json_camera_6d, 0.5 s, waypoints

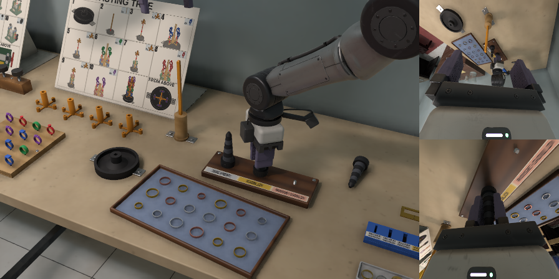R 114 40 1004, 0 82 57, 25 55 -80, 20. L -99 -311 1055, 10 93 35, 92 -22 32, 94. Base. Camera 670, 0 -82 -57
{"right": {"position": [0.114, 0.040, 1.004], "rotation": [0.968, -0.140, 0.207, 0.250, 0.551, -0.796], "gripper": 0.020}, "left": {"position": [-0.099, -0.311, 1.055], "rotation": [-0.370, -0.290, 0.883, 0.924, -0.216, 0.316], "gripper": 0.094}, "base": [0.000, 0.000, 0.000]}

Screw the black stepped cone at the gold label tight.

{"right": {"position": [0.114, 0.040, 1.003], "rotation": [0.701, 0.404, -0.587, -0.713, 0.398, -0.578], "gripper": 0.000}, "left": {"position": [-0.099, -0.311, 1.055], "rotation": [-0.371, -0.297, 0.880, 0.923, -0.219, 0.316], "gripper": 0.094}, "base": [0.000, 0.000, 0.000]}
